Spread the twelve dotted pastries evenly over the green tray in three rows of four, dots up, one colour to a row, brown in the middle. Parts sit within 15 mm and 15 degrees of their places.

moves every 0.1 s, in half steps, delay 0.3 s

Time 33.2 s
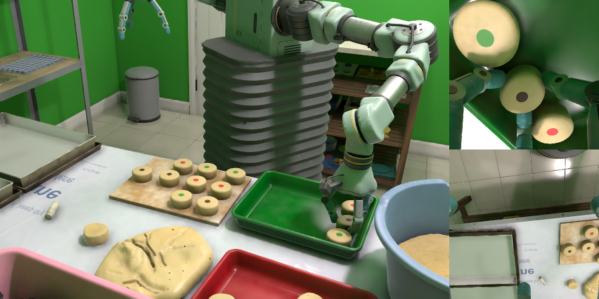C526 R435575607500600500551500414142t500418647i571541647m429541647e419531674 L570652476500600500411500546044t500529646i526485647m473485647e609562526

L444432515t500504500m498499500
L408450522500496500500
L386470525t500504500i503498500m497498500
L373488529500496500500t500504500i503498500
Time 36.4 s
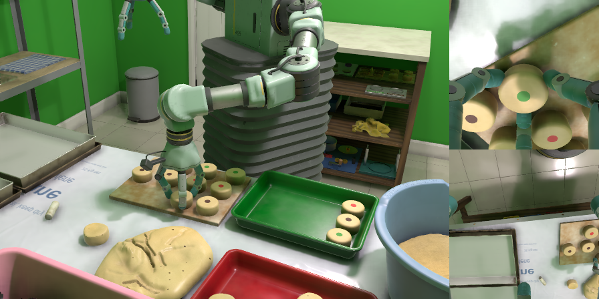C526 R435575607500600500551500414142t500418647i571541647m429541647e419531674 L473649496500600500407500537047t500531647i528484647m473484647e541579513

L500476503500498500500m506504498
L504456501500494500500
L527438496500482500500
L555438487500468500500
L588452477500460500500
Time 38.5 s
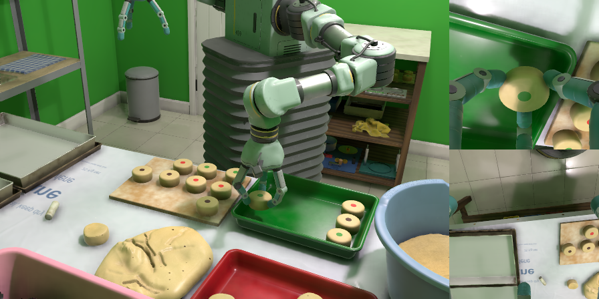C526 R435575607500600500551500414142t500418647i571541647m429541647e419531674 L519640482500600500405500468044t500531646i526486646m475486646e582570514

L500550503
L500534503
L500518503
L500504503
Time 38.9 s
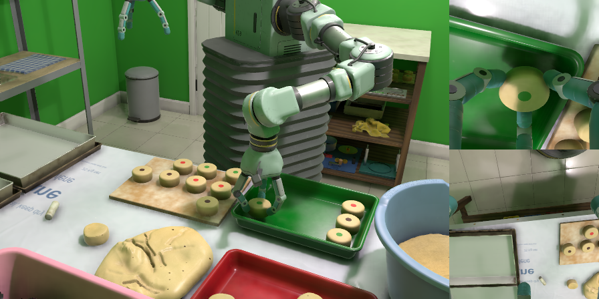C526 R435575607500600500551500414142t500418647i571541647m429541647e419531674 L519648482500600500405500468044t500531646i526486646m475486646e581573513

Li496503498m502502499
Lt500499500i499501500m501501500
L501494501t500501500i501500500m499500500
L501472501500498500500t500503500i502499500m498499500
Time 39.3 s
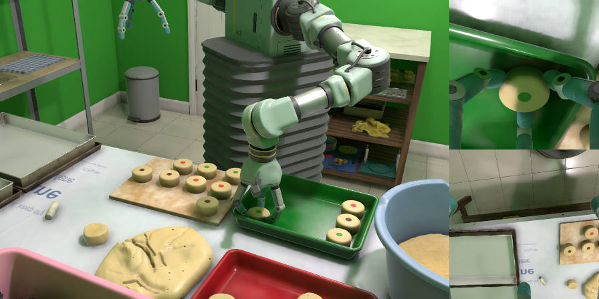C526 R435575607500600500551500414142t500418647i571541647m429541647e419531674 L519652482500600500405500468044t500531646i526486646m475486646e580574513

L499450504i502499500m498499500
L483432523500494500500
L465432544500490500500t500503500i504497500m496497500
L445448564500488500500t500504500i505497500m495497500
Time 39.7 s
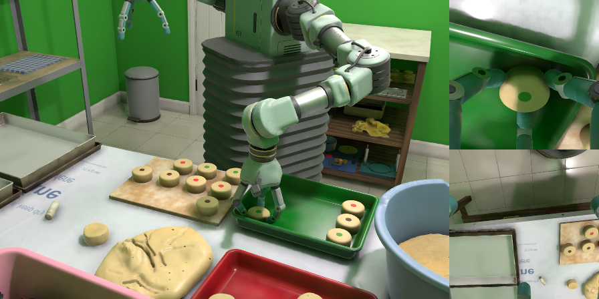C526 R435575607500600500551500414142t500418647i571541647m429541647e419531674 L519650482500600500405500468048t500533646i528485646m473485646e581573514

L434470575500486500500m496497500
L429488581500486500500
L429498581500486500500i501499500
L434506575500486500500
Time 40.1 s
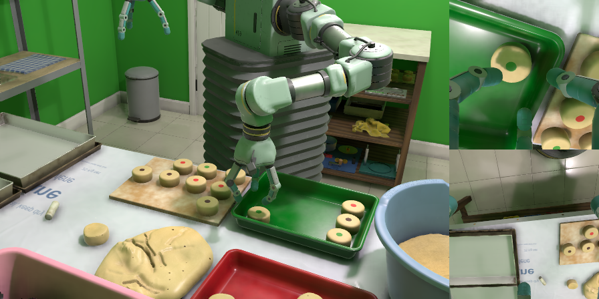C526 R435575607500600500551500414142t500418647i571541647m429541647e419531674 L513640490499600500407500462057t500537646i532482646m469482646e578572513

L445514567500486500500
L466512543
L485506521500496500500
hold
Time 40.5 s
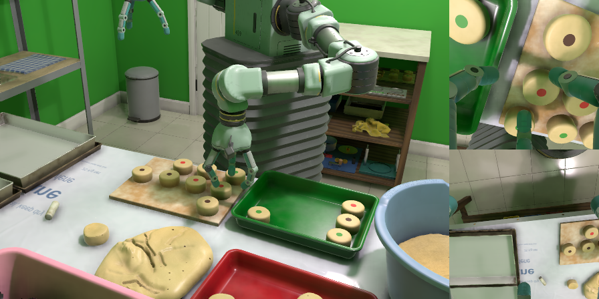C526 R435575607500600500551500414142t500418647i571541647m429541647e419531674 L501640502500600500411500455060t500538646i533481646m467481646e571574512

hold
hold
L501514501
L501532501
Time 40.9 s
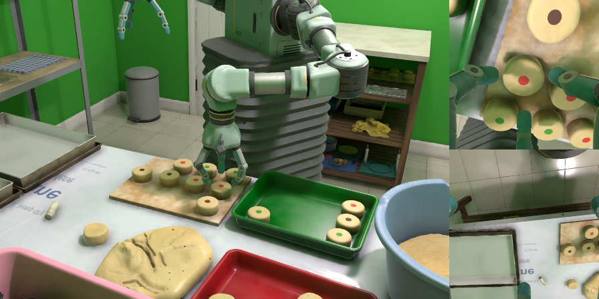C526 R435575607500600500551500414142t500418647i571541647m429541647e419531674 L497642507500600500412500452060t500538646i533481646m467481646e567576511

L501542501
L500536503t500497500i497501500m503502500
L500522503t500489500i490505500m510506500
L501510504
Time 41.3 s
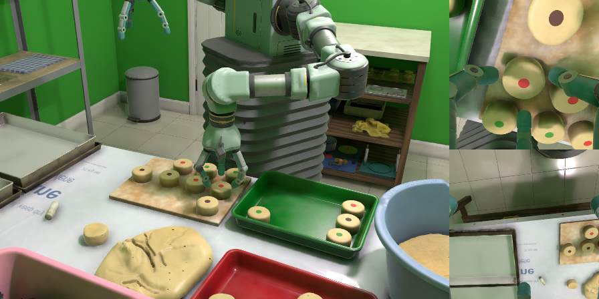C526 R435575607500600500551500414142t500418647i571541647m429541647e419531674 L497644507500600500412500452060t500538646i533481646m467481646e567577511

L503502503t500499500i498501500m502501500
Lt500498499i496503498m505503498
Lt500496498i493504497m507504497
L501494501
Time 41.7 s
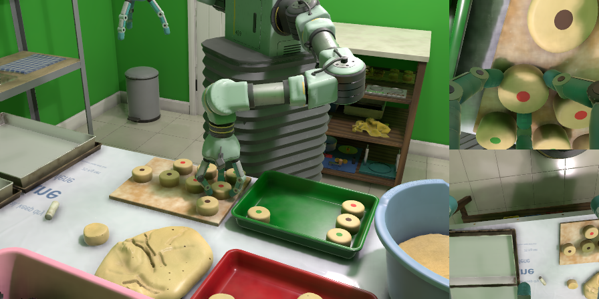C526 R435575607500600500551500414142t500418647i571541647m429541647e419531674 L497649507500600500412500452047t500531647i528484647m473484647e567579512

L501476501500498500500
L506456503500496500500
L525440505500488500500
L554438511500482500500i495503499
